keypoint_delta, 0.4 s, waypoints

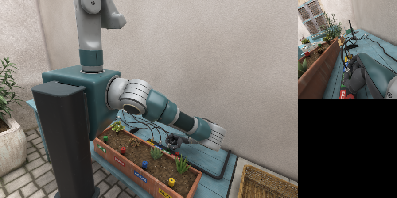R 156 632 726, -72 54 -43, -57 -13 81, 2, tips 19 34 106, 19 58 108, 6 45 62, -10 43 55, -22 42 50. Base. Camera 690, 2 40 92, 100 -6 0

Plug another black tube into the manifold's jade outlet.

R499502501499499502505501494t500511494i502489493m500500500r500500500l501500500 B500500499
